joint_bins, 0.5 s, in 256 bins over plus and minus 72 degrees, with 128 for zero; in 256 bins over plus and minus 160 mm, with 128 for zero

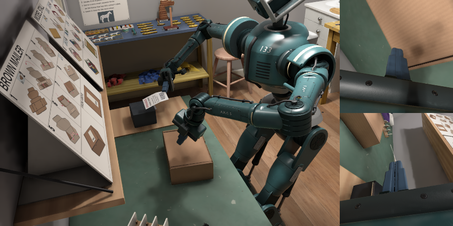R joints -16 83 -15 105 7 47 -29, 414 -290 162, 49 87 -7, 13 1 99, 0. L joints 92 44 -98 105 88 -56 -88, 499 96 151, 24 -39 -89, -45 77 -46, 0. Torso joints 371. Base. Camera 850 1035 884, -28 -81 -52, -93 37 -9

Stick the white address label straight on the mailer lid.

143 107 112 158 113 85 129 0 128 128 128 128 128 128 128 1 128 128 128 128
